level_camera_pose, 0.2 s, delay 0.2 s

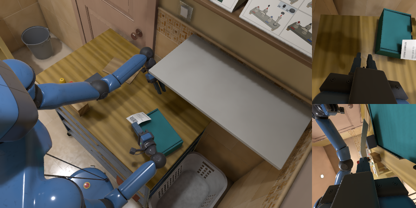R -35 1108 553, -52 10 85, -4 99 -15, 0. L 104 1111 777, 41 74 -53, -80 2 -59, 20. Base. Camera 1241, 6 85 53, 100 -7 0
R491777388448510585496599485000 L526778444541574447420502441020 B500500500

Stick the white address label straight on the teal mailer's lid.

R511776377451513586494598482000
